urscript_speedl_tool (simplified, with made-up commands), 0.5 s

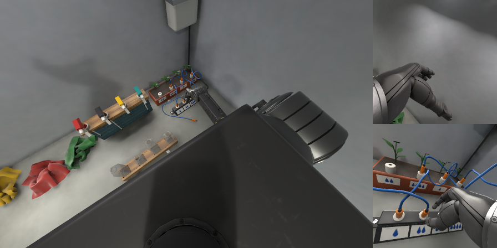R 0 698 502, -27 96 -3, -13 0 99, 13, tips 13 21 104, 13 58 105, 5 36 62, -8 34 55, -18 33 50. L -446 73 100, 3 31 95, 100 3 -5, 81, tips 13 10 103, 18 -89 104, 3 -89 105, -11 -90 102, -24 -88 86. Base. Head -34 66. Camera 783, 0 91 41, 100 0 0

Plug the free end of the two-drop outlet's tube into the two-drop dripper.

right: speedl(in_tool([-0.008, -0.065, -0.008, -0.39, -0.45, 0.08]), a=5)
right: rq_move(208)
right: set_thumb([0.000, -0.005, 0.001])
right: set_index([0.000, 0.003, 0.001])
right: set_middle([0.000, 0.000, 0.000])
right: set_ring([0.000, 0.000, 0.000])
right: set_little([0.000, 0.000, 0.000])
left: speedl(in_tool([0.000, 0.000, -0.001, 0.00, 0.00, 0.00]), a=5)
left: rq_move(0)
left: set_thumb([0.000, 0.000, 0.000])
left: set_index([0.000, 0.000, 0.000])
left: set_middle([0.000, 0.000, 0.000])
left: set_ring([0.000, 0.000, 0.000])
left: set_little([0.000, 0.000, 0.000])
set_base([0.000, 0.000, 0.000])
set_head([0.00, 0.00])
